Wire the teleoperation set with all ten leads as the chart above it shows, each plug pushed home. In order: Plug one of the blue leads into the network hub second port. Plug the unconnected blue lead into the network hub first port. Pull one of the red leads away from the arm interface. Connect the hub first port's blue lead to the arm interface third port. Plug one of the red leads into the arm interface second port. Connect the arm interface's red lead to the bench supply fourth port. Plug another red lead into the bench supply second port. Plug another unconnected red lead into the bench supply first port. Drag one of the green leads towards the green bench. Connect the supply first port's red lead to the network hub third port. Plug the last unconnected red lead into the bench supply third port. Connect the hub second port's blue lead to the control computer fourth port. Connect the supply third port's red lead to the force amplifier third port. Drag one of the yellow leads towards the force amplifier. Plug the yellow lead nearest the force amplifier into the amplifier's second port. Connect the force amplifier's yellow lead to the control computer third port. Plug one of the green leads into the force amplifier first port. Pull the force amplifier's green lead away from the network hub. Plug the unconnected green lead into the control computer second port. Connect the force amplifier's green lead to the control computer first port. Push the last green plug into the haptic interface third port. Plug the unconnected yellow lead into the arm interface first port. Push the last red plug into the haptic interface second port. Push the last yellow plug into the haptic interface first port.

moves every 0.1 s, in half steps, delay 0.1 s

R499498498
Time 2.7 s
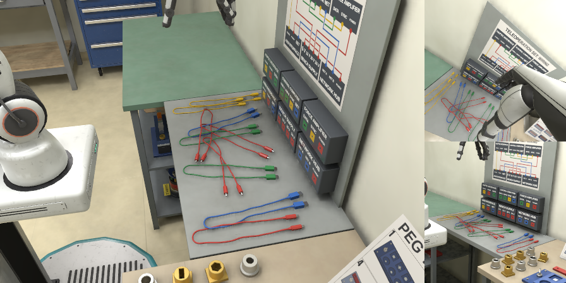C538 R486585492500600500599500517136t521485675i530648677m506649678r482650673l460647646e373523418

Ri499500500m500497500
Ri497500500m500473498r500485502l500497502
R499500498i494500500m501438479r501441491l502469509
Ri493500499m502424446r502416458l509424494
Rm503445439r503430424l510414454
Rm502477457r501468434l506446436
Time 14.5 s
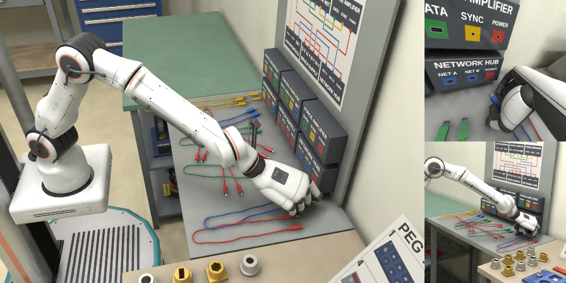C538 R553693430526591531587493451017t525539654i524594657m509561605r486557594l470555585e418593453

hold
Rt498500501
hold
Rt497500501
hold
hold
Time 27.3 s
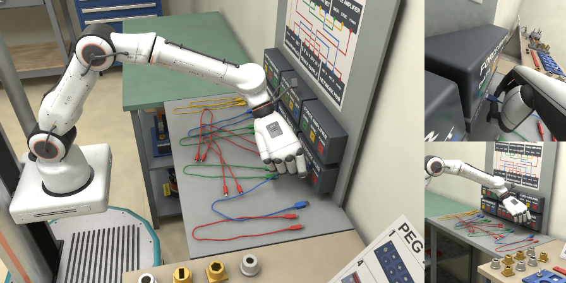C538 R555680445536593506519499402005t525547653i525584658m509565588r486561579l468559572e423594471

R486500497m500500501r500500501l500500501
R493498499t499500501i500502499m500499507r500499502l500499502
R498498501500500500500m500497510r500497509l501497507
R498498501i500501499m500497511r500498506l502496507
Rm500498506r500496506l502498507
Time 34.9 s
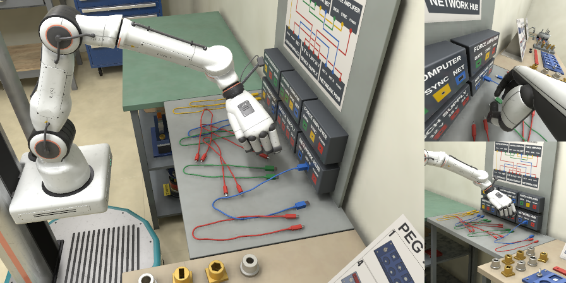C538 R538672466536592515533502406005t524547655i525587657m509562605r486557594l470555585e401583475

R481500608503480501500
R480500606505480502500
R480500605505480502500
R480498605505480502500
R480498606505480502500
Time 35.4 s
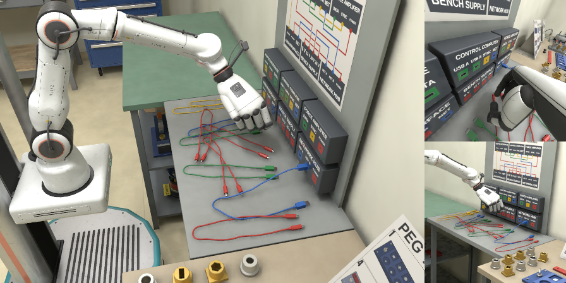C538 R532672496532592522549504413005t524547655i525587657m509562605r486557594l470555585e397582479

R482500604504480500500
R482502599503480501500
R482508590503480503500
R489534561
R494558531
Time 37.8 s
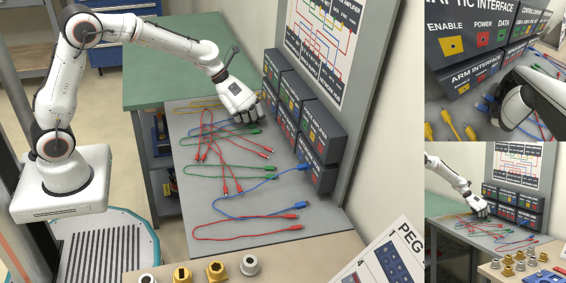C538 R530692531526592529560508421006t524547655i525587657m509562605r486557594l470555585e407588491

R509500505
R511500506
R509504505
hold
Ri499501501
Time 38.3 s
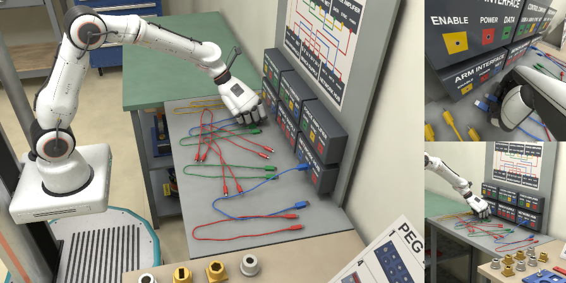C538 R532693532526592529560508421006t524547655i525586656m509562605r486557594l470555585e410589492

R499500498
hold
hold
Rt500503500i500498501
Rt500505500i500496501
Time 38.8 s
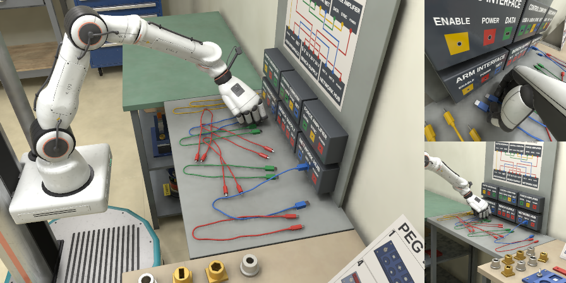C538 R532693532527592529560507421006t524547655i525586656m509562605r486557594l470555585e410589492

R497504499i500495500
R497504499t500504500i501495500
Rt501502498i501497498r500500499
Rt501507496i501492496m500500496r500500496l501501497
Rt501512494i502487494l501501496
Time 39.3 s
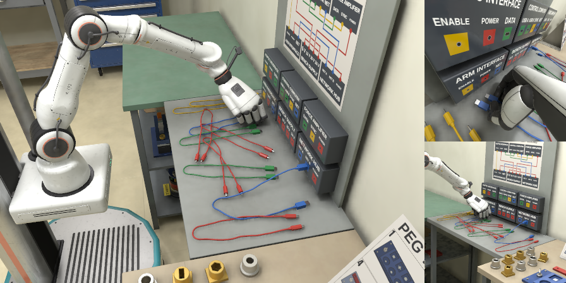C538 R532693532527592529560507420001t524550655i526583657m509562605r486557594l470555585e410589492

Rt501513494i502487494m500500495r500500496
Rm500500495r500500496l501501496
Rr500500496
Rm500500496r500501496l501501497
Rm500500496r500501496l500501497
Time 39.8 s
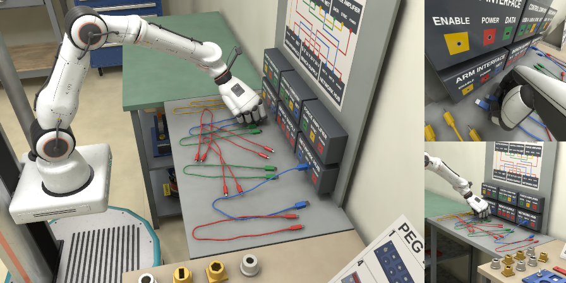C538 R533693532527592529560507421000t524551654i526582656m509562598r486557587l470557578e410589492

hold
Rm500500496r499501496l500501497
Rm500500496l500501497
hold
Rm500501497r500502498l500501498
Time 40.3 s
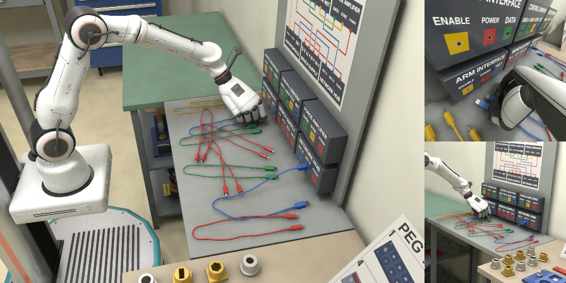C538 R533693532527592529560507421000t524551654i526582656m509562592r486559582l469559574e410589492

R497500499t502516493i503484492m500502499l500500499
R497486499t503522489i504478487r500502499
R497472497500502500500t504523488i505477486
R495464493500504500500t503522489i504478487m500500499r500501499
R491466489500508500500t503517492i502482490m500500498r499501498l500501499
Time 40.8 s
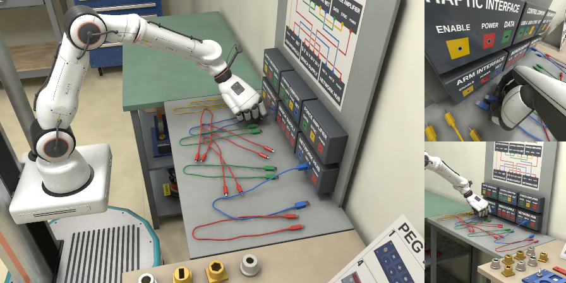C538 R532691532527592528560507420000t524552654i528582657m509564590r486561580l469559572e409589492

R485466480499520498500t502513494i502486493m500501497r499501497l500501498
R480464474497530499500t502512495i501487493r499501498l500501499
R477458466496532500500m500500501r500501500l501500500
R476456460496534502500t503514493i503485491r500500501
R479456450496534502500t503517492i503483490l501499501
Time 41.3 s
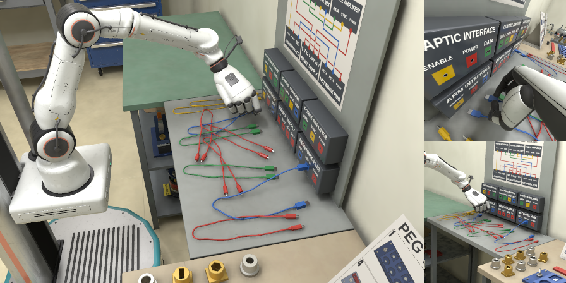C538 R529681526533592521543506410001t524552654i526582657m509565587r485562578l468560571e405587491

R483462440496532500500t503519490i503481488
R488472422497526499500t504522489i504478487
R498482409498518501500t504524487i504476485
R505492400499510503500t503521489i499479487
R508496397498504501500t505522488i504477485
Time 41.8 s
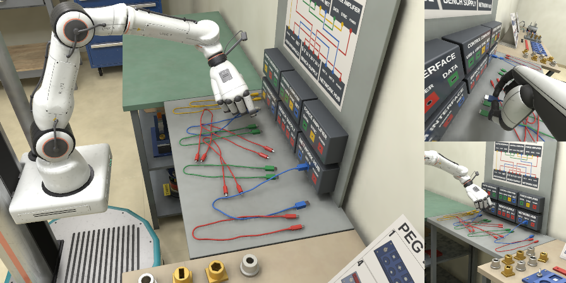C538 R526672507537592511518504402000t523552654i527582657m509564589r485561579l468559572e403585487

R509498394i505478486
R509496394i505477485
R510498391t505524487i505476484
R509496394
R510498396
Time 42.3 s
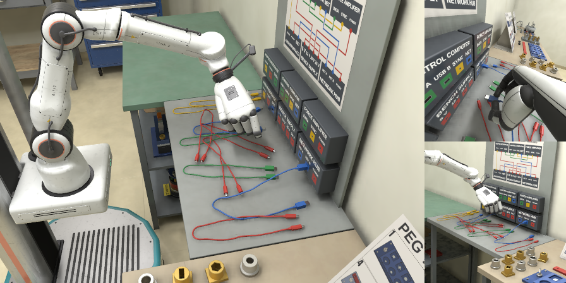C538 R529672479536593510517504401000t523552654i526582658m509564589r485561579l468559572e400583479

R512500401
R523510416
R534520442
R545532474
R548534499
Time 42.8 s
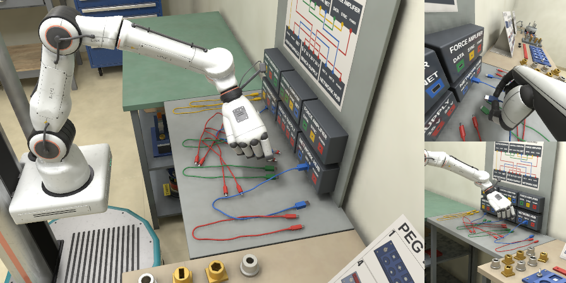C538 R535675455536593510517504401000t523552654i527582658m509564589r485561579l468559572e404584473

R529522507
hold
R498496501
Rt505519490i503480487m500500499
Rt505515493i502484490m500501498r500501498l500501499
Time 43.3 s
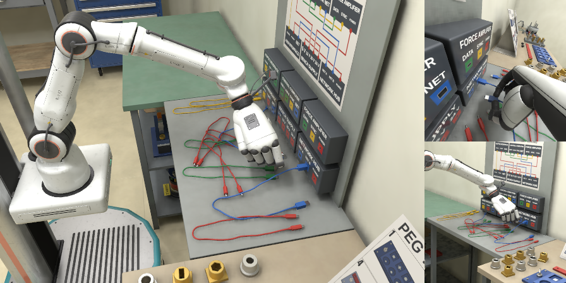C538 R542680455537593509516503401000t523552654i527582658m509564589r485561579l468559572e411587474

Rt504511495i501488493
R499498503t504510495r500501499
Rt502511495m500499501r500500501l501499501
hold
hold
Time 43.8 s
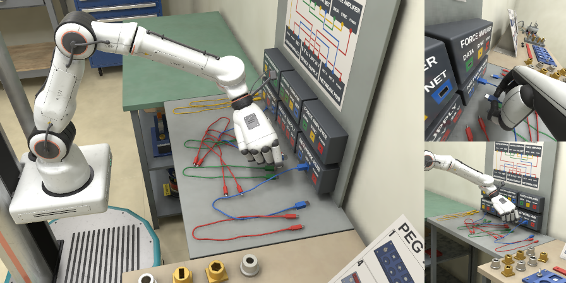C538 R542680455537592509516503401001t525551654i526582657m509565587r486562578l468560571e411587474

hold
R517500504499494503500
R536500508501490506500
R538500508500492504500
R530496504t502514493i503486492m500500501
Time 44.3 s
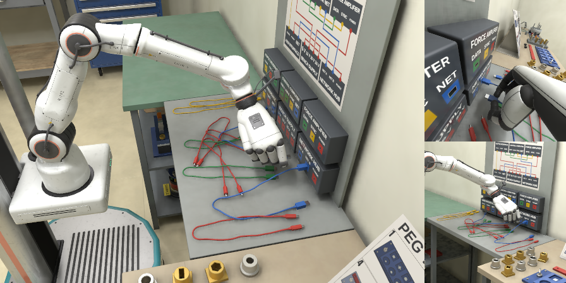C538 R546680456534593510520504402001t525551654i526582657m509564588r486562579l468560572e414589474

R521496504i503487493
R515496504
R510498502t501513494
R507498501t501511495i501489494
R506498499
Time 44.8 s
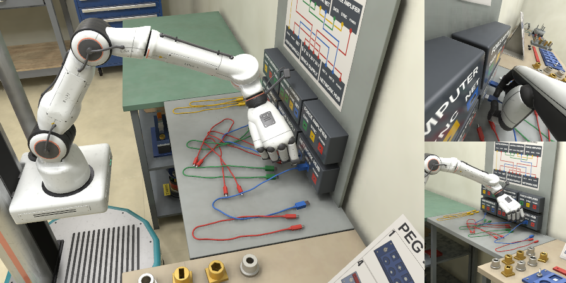C538 R552680458534594511521503402000t525551654i527582657m509564589r486562579l468560572e419592474

R507496501t502512495i502487493
Rt503514493i503485491
Rt504517492i504483490
Rt504519490i504480488
Rt505521489i504478487
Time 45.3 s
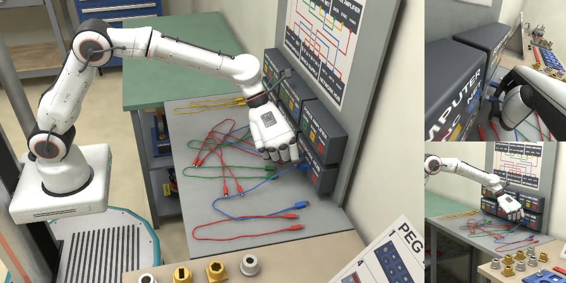C538 R552680457534594511521503402000t523552654i526582657m509564589r486562579l468560572e420593474

Rt505523488i503476485
R503500501
R496500500
R486498497
R469498494t506522489i505478486
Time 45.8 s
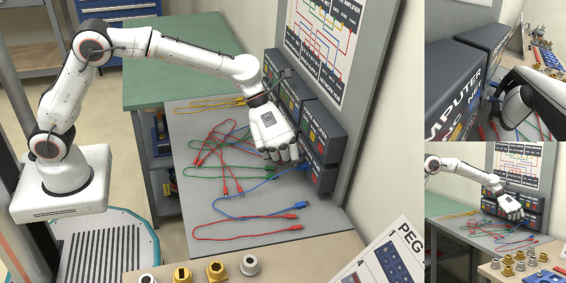C538 R552680458534593511521503402000t522552654i525582657m509564589r486562579l468560572e420592475

R457498492t505518492i504481489m500500499r500501499l501501499
R462498492t504513494i503485492m500501498r499501498l500501499
R471498493t503514493i503485491m500500499r499500499
R483498496t503517492i503483490l501499501
Rt503516492r500500501
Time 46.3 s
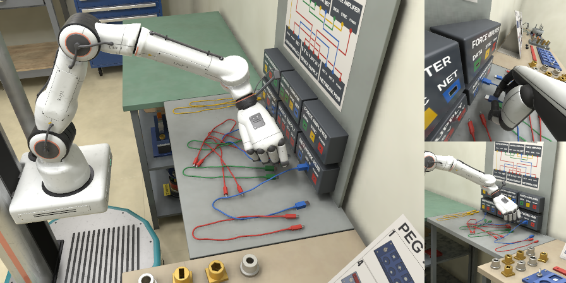C538 R545680456534593511521503402000t524552654i526582657m509565587r485562578l468561571e412588474

Rt503512495i503487493r500501500l501500500
Rt502510495i502488493
Rm500500501r500499500l501500500
Rr500499500
hold
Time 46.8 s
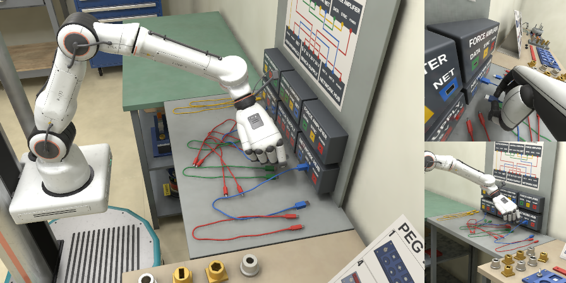C538 R543680456534593511521503402001t524551654i526582657m509564588r485562578l468560571e412588474

R497496499
hold
R497498499
hold
hold
R512498502501510502500
